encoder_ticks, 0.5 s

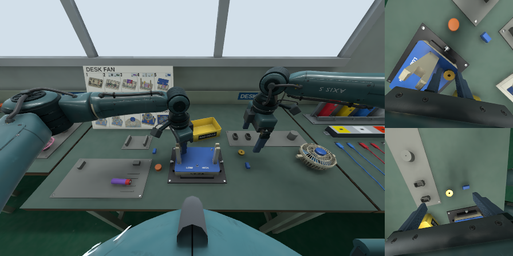R joints 108 49 -108 106 -80 83 -35, 446 -217 106, -1 0 -100, -100 1 1, 110. L joints 89 22 -93 98 89 -86 -167, 437 43 55, 0 0 -100, 89 46 0, 33. Torso joints 293. Base. Head 0 42. Camera 113 0 448, 74 0 -67, 0 -100 0
3275,2602,817,3256,1141,2992,1654,110,3061,2301,985,3163,3055,1064,150,33,293,0,0,2048,2048,2525

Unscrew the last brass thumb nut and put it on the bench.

3277,2602,818,3256,1143,2993,1653,110,3065,2300,983,3161,3059,1065,613,15,292,0,0,2048,2047,2524
